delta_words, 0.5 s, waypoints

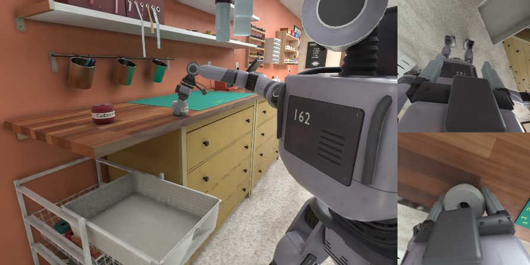R -102 204 1109, -38 92 2, 5 0 100, 81. L 64 -63 482, 0 100 0, -22 0 98, 94. Camera 1225, 0 28 96, 100 1 0

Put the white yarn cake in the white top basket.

R right 0 tipaway 0 close 6 L right 0
